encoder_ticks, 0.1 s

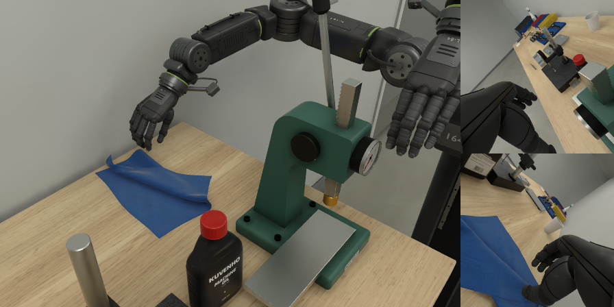R joints 10 97 -14 88 103 -37 -19, 513 -558 989, 22 -12 -97, 96 18 19, 30, tips 13 18 104, 18 60 105, 3 60 105, -11 61 102, -24 63 92. L joints 145 6 -108 85 110 -77 74, 470 -66 1217, 0 0 -100, -100 0 0, 81, tips 13 10 103, 18 -89 104, 3 -90 105, -11 -90 102, -24 -88 86. Torso joints 667. Camera 964 60 1513, -60 -53 -60, -66 75 0
2159,3154,1887,3048,3217,1626,1828,30,13,18,104,18,60,105,3,60,105,-11,61,102,-24,63,92,3703,2118,824,3014,3302,1171,2887,81,13,10,103,18,-89,104,3,-90,105,-11,-90,102,-24,-88,86,667

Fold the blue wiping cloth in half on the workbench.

2214,3170,1849,3078,3329,1541,1713,29,13,18,104,18,61,105,3,60,105,-11,61,102,-23,63,92,3703,2117,825,3014,3302,1171,2887,81,13,10,103,18,-89,104,3,-90,105,-11,-90,102,-24,-88,86,667
